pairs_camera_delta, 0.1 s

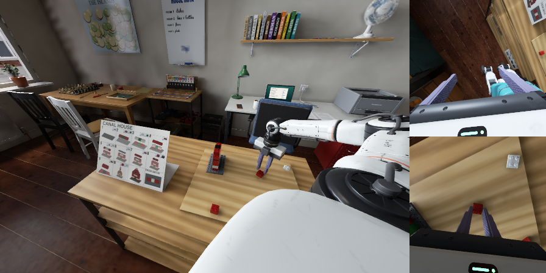R 304 171 721, 0 83 55, 69 40 -61, 29. L -386 138 -25, 0 84 55, 65 -42 64, 128. Base. Head -49 33. Camera 596, 0 -84 -55

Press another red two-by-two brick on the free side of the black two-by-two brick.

R: position x=-1 y=+2 z=+1 rotation rx=+0.0 ry=+0.0 rz=-0.1 | L: position x=+0 y=+0 z=+0 | base forward=+0 left=+0 turn_left=+0.0 | head pan=+0.1 tilt=+0.0
